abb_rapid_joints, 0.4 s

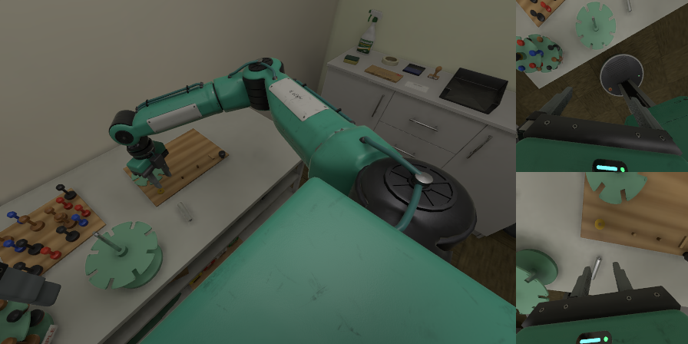R joints 85 27 -101 83 91 -81 33, 631 -136 128, -10 -4 -99, 39 -92 -1, 41. L joints 108 38 -72 134 -60 100 -117, 336 123 430, 0 0 -100, -61 -79 0, 110. Torso joints 702. Base. Camera 109 -54 687, 44 -45 -78, -71 -70 0
T_ROB_R: MoveAbsJ [84.9,27.4,-100.8,83.0,90.6,-81.4,32.9], vmax, fine, tool0;
T_ROB_R: g_MoveTo 41.1;
T_ROB_L: MoveAbsJ [107.7,38.4,-72.5,133.8,-60.2,99.8,-117.4], vmax, fine, tool0;
T_ROB_L: g_MoveTo 110.0;
Set_torso [701.7];
Set_base [0.0,0.0,0.0];

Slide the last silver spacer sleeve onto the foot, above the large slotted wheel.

T_ROB_R: MoveAbsJ [81.9,21.8,-100.2,68.9,99.3,-90.8,35.1], vmax, fine, tool0;
Set_base [0.0,-0.1,0.0];
